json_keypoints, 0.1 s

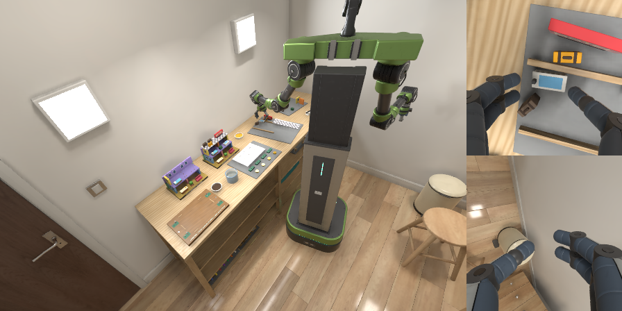R 553 -448 967, 51 -23 -83, 81 -20 55, 24, tips 0 -21 145, 12 20 147, -12 20 147. L 399 640 904, 9 16 -98, -2 -99 -16, 58, tips 0 38 145, 12 -37 147, -12 -37 147. Base. Camera -1216 -71 2005, 62 43 -65, 45 -88 -16
{"right": {"points": [491.3, -420.1, 1066.4, 535.0, -443.6, 955.0, 570.2, -452.3, 979.2], "thumb": [0.0, -20.7, 145.5], "index": [11.5, 19.7, 146.6], "middle": [-11.5, 20.1, 146.8]}, "left": {"points": [387.3, 621.2, 1022.4, 397.6, 601.4, 898.1, 399.6, 678.7, 910.7], "thumb": [0.0, 38.3, 145.4], "index": [11.5, -36.9, 146.7], "middle": [-11.5, -37.3, 146.5]}, "base": [0.0, 0.0, 0.000]}

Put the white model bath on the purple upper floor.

{"right": {"points": [491.7, -419.8, 1066.5, 535.3, -443.3, 955.1, 570.5, -452.0, 979.2]}, "left": {"points": [390.0, 626.9, 1020.3, 396.8, 601.6, 896.8, 399.0, 679.7, 905.9], "thumb": [0.0, 38.5, 145.4], "index": [11.5, -37.1, 146.6], "middle": [-11.5, -37.8, 146.5]}, "base": [0.1, 0.0, 0.000]}
